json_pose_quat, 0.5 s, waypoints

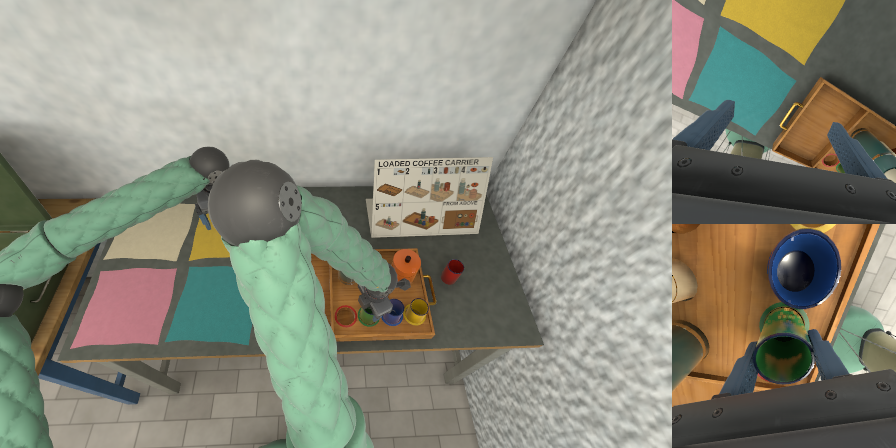R 433 -472 913, 0 0 -100, -99 -13 0, 55. L 737 -146 1126, 0 0 -100, 0 -100 0, 110. Base. Camera 120 -213 1902, 53 -22 -82, -34 -94 3
{"right": {"position": [0.433, -0.472, 0.913], "rotation": [0.000, 0.751, -0.661, 0.000], "gripper": 0.055}, "left": {"position": [0.737, -0.146, 1.126], "rotation": [0.001, -1.000, 0.000, 0.001], "gripper": 0.110}, "base": [0.000, 0.000, 0.000]}

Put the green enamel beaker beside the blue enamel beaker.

{"right": {"position": [0.433, -0.473, 0.900], "gripper": 0.045}}
